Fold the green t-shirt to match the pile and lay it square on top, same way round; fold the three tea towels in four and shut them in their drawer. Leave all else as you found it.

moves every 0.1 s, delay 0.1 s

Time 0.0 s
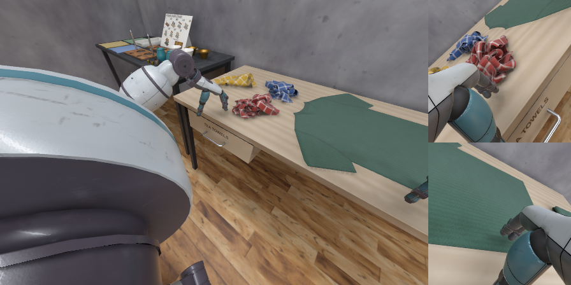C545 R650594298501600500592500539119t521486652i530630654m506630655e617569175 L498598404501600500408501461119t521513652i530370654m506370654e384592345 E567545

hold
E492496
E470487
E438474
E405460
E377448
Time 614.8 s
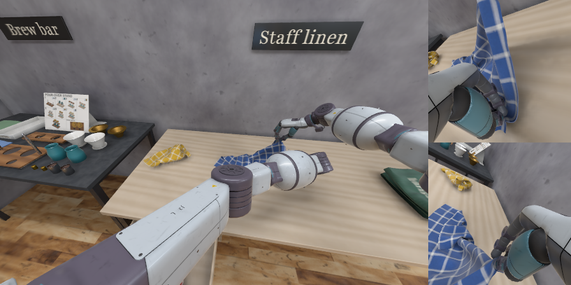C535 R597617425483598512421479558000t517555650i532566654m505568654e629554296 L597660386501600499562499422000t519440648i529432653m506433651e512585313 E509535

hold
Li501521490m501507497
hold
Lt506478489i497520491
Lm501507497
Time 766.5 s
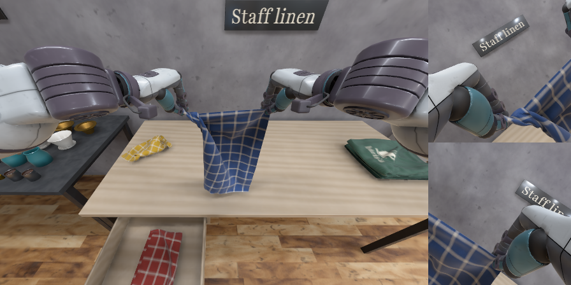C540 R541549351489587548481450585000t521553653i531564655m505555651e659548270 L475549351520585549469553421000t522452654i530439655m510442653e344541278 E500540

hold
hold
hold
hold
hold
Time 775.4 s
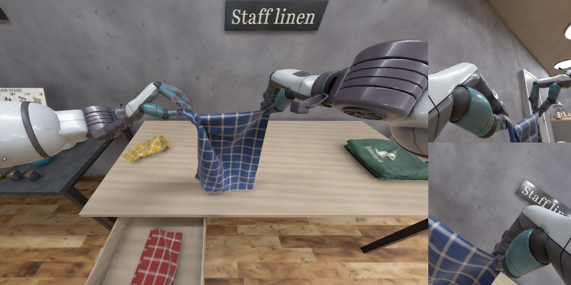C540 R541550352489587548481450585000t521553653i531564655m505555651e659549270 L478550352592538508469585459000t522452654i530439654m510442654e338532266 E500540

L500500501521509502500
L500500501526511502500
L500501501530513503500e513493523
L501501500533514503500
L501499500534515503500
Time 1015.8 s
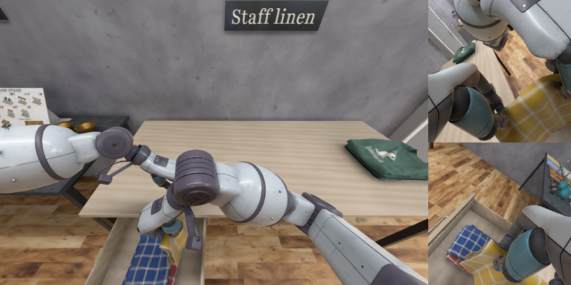C540 R465615284511599500401511500000t521552651i525573654m506570653e577622301 L465615318511599500401511500000t523448651i528429654m507435652e337550262 E500540

R485510474500500499500 L486510474
R488511479500500498500e487499504 L488512479500500499500
R492513484e496491510 L491514484500500499500
R497516489e505495503 L496517489
R501520492 L500520492499501500500
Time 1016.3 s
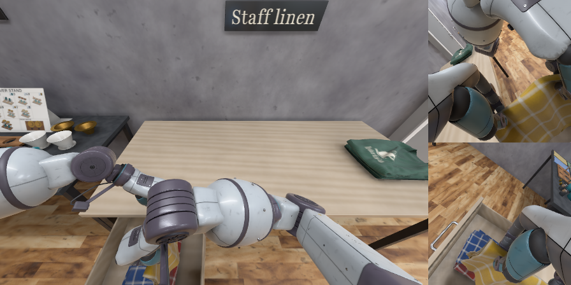C540 R459622272514599501401514500000t521552651i525573654m506570653e572622302 L459622306513599501401513500000t523448651i528429654m507435652e332551250 E500540

R504525493499500501500 L504524493
R506530493 L506529492500500501500
R508531493500500501500 L507531493
R508530495500500502500 L508530495500500501500e505508513
R508529496 L508529497500500502500
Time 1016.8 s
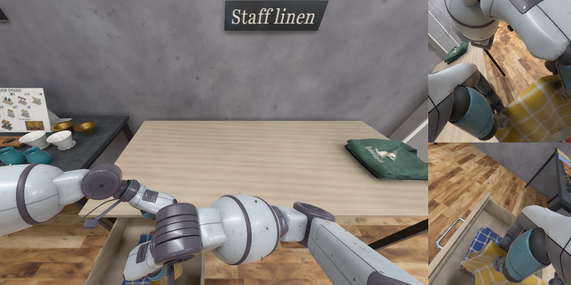C540 R462637268513599500401513500000t521552651i525573654m506570653e582628293 L461637303512599500401512500000t523448651i528429654m507435652e334556255 E500540

R508528498500500502500 L507527499
R507525500500500502500 L506525500500500502500
R506521500500500502500 L506522500
R505516500500500502500 L505516501
R504512501 L503511501501500501500
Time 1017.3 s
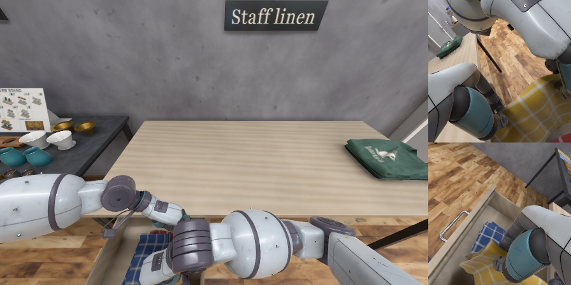C540 R465650268510600500400510500000t521553651i525573654m506570653e593631284 L465650302509600499400509500000t523448651i528429654m507435652e337561261 E500540

R502506501 L501505500
hold
L500500500
hold
hold
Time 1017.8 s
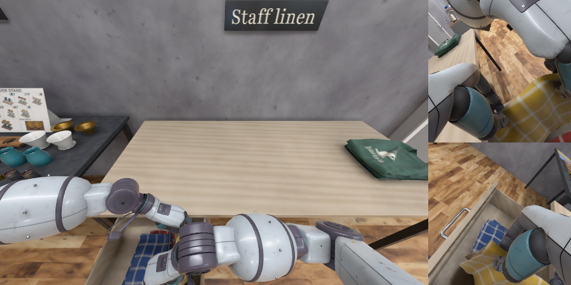C540 R466652268509600500400509500000t521553651i525573654m506570653e595631283 L465652302508600500400508501000t523448651i528429654m507435652e338562262 E500540

R500500500
hold
hold
hold
hold
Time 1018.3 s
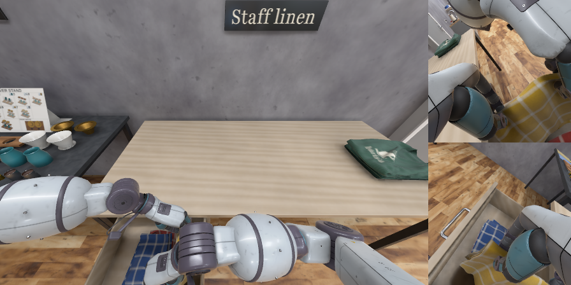C540 R466652268509600500400509500000t521553651i525573654m506570653e594631283 L465652302508600500400508501000t523448651i528429654m507435652e338562262 E500540

hold
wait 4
R497502500 L498502500
R494504500 L495504500
R491505500 L492506500
R489506500 L490507500500499500500
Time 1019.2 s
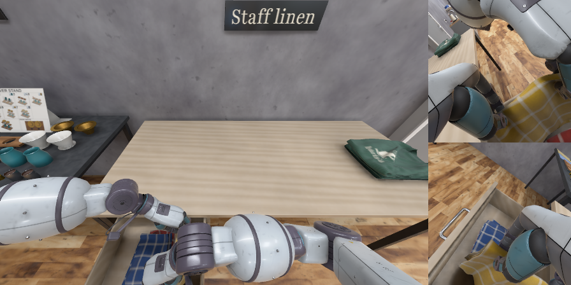C540 R464654268509600500400509500000t521553651i525573654m506570653e592632283 L463654303508600500400508501000t523448651i528429654m507435652e337562261 E500540

R487506500 L488507499499499500500
R485505500 L487505500
R485503500 L486503500500500499500
R484502500 L485502500
R484501500 L484501500500500499500
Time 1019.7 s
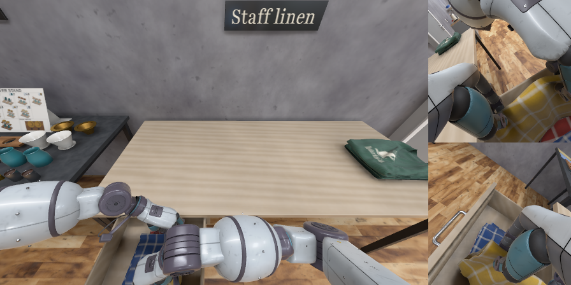C540 R456656268509600500400509500000t521553651i525573654m506570653e584635284 L456656302509600500400509500000t523448651i528429654m507435652e335561254 E500540

R484501500500500499500 L483501500
R484501500 L483502500500500499500
R483501500 L483502500
R484502500501500499500 L483502500500500499500
R484502500 L484502500e496493490
